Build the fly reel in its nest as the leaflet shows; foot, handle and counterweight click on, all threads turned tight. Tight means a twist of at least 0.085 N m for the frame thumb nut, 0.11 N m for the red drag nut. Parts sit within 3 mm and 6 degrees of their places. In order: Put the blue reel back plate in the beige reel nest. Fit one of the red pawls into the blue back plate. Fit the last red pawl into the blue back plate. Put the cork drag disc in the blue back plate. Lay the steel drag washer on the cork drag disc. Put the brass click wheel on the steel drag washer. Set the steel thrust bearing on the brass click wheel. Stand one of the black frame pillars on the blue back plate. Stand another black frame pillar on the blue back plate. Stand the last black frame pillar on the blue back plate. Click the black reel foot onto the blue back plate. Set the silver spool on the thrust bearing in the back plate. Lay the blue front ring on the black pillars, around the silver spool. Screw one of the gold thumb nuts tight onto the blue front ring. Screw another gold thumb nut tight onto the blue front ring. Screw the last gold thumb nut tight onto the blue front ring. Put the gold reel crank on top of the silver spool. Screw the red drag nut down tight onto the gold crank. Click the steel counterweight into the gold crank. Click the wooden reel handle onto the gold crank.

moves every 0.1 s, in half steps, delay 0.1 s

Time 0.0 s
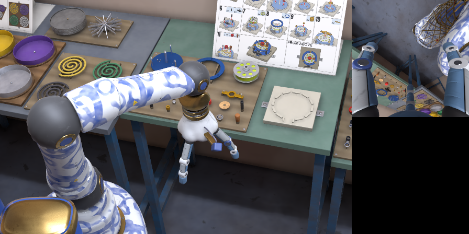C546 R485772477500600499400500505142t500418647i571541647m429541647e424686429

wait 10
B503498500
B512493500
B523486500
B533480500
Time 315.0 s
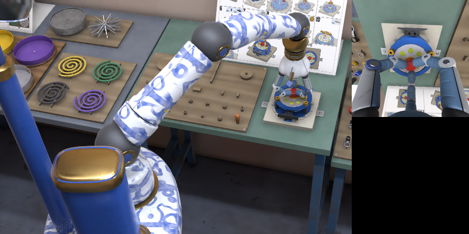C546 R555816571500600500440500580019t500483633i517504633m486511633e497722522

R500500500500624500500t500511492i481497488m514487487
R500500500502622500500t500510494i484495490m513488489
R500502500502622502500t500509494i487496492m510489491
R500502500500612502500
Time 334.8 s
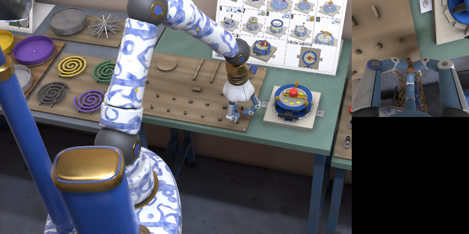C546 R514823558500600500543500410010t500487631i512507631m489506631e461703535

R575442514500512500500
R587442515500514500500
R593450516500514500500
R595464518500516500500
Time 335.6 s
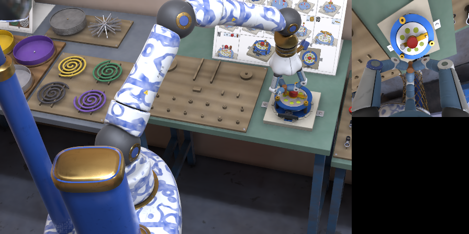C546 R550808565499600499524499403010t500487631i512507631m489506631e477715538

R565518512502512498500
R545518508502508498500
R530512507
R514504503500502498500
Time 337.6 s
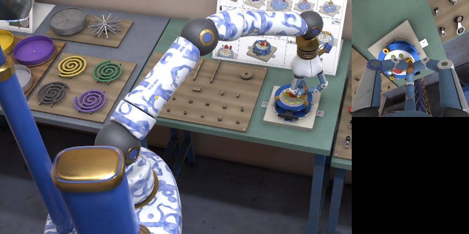C546 R563815568500600500516500401010t500487631i512507631m489506631e490731539

R498510500
R500506500
hold
hold
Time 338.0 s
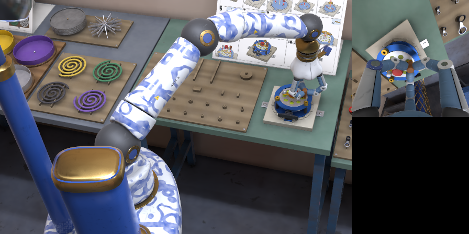C546 R563817568500600500516500401010t500487631i512507631m489506631e490731539

hold
R500504500t500513491i483490486m518489485
R500508500i482490486m518489484
R500512500
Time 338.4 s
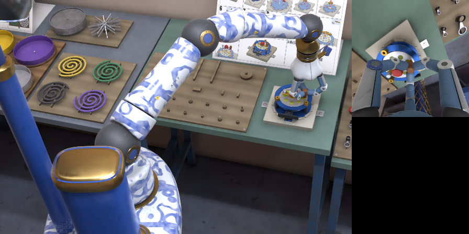C546 R563817568500600500516500401010t500487631i512507631m489506631e490732539

R500516500
R500518500m518489485
R500520500
R500520500
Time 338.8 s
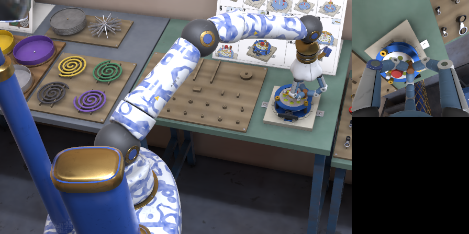C546 R563818568500600500516500401010t500487629i511507630m489506630e490732539

R500520500i482489486m519490486
hold
R500520500
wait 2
R500512500
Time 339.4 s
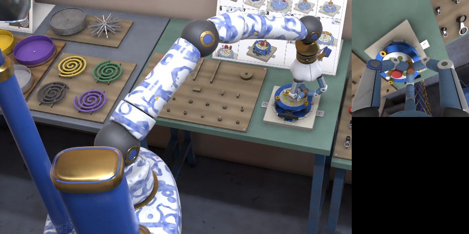C546 R563818568500600500516500401009t500487629i511506630m489506629e490732539

R500504500
R500496500
R500492500
R500490500
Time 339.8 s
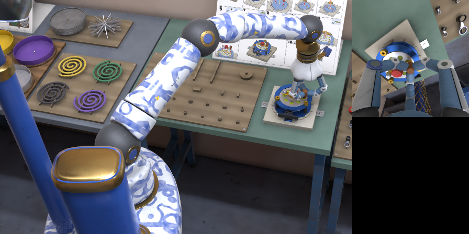C546 R563818568500600500516500401010t500487630i512506630m489506630e490732539

R500490500
Rt500513491i481490485m519489484
hold
hold
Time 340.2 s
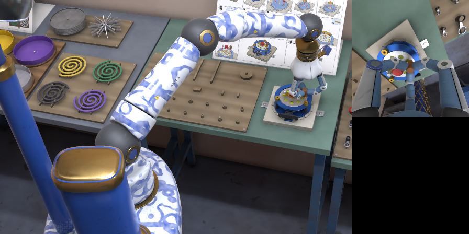C546 R563816568500600500516500401010t500486631i512506631m489506631e490731539

hold
hold
R500502500t500507495i490494493m511494492
R500506500t500501500i499500500m501500500
R500506500t500499500i501500500m499500500
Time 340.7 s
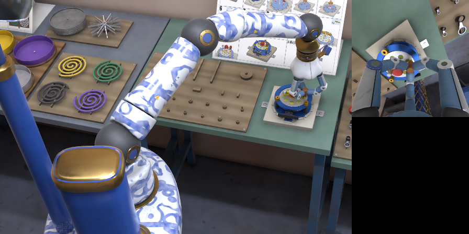C546 R563817568500600500516500401010t500486631i512506631m489506631e490731539

Rt500498500i501501500m499501500
Rt500498499i501500499m499501499
Rt500497499i501501499m498501499
Rt500496500i502501500m497501500
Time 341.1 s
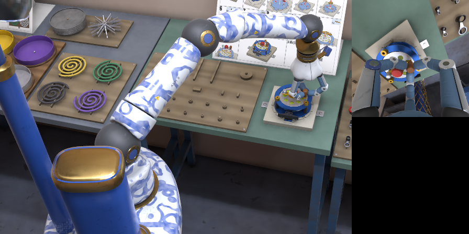C546 R563817568500600500516500401015t500484631i514507632m488507632e490732539

Rt500498500i502501500
R500498500t500499501i502501501m497502501
R500490500i502501501
R498478500t500499501i501501501m498502501
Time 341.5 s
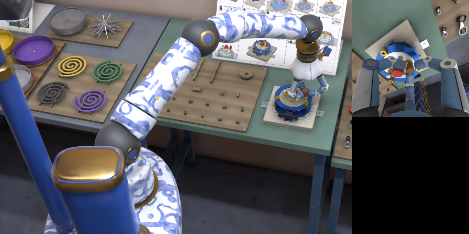C546 R563817568500600500516500401020t500481631i516508631m485508631e490732539

R496458502i501501501
R492444505t500496501i504503501m496503501
R483436517t500492500i508505500m492505500
R474442522t500492500m493504500
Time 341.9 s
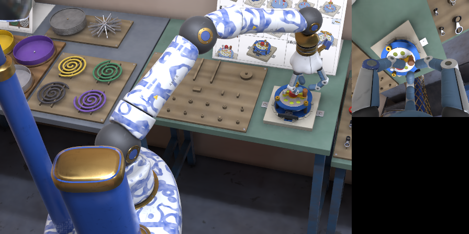C546 R562810568500600500516500401024t500480632i517510632m483510632e489728538

R476458522t500495500i505503500
R483476515
R491490507
R498496502
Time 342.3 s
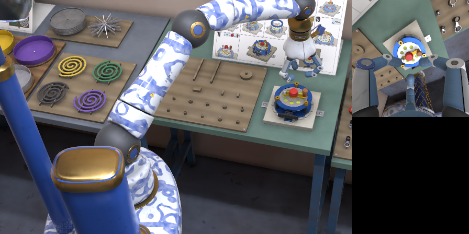C546 R558800572500600500516500401039t500472632i524514632m476514632e485724539

hold
hold
hold
hold
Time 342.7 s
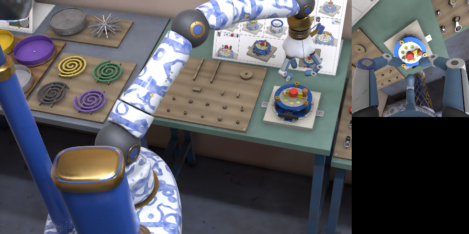C546 R558800573500600500516500401040t500472632i524514633m476514632e485724539

hold
hold
hold
hold
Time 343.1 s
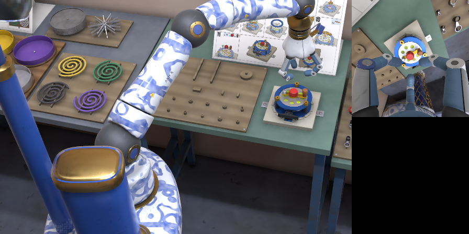C546 R558800573500600500516500401040t500472632i524514633m476514632e485724539

hold
hold
hold
hold
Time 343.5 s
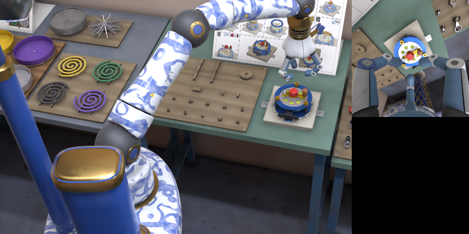C546 R558800573500600500516500401040t500472632i524514633m476514632e485724539

done
